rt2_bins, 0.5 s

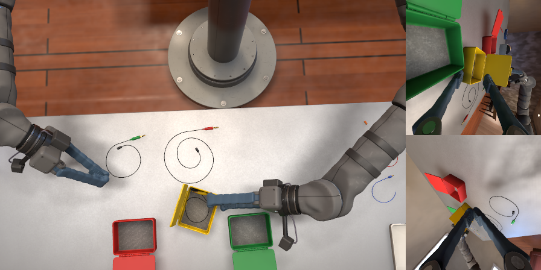R 708 -134 86, 22 76 -62, -63 -38 -68, 0. L 681 147 50, 29 -82 -50, -1 -52 85, 53. Camera 670 102 929, -15 -5 -99, -28 96 0

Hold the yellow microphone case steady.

0 128 128 128 128 128 128 255 113 132 154 180 105 129 113
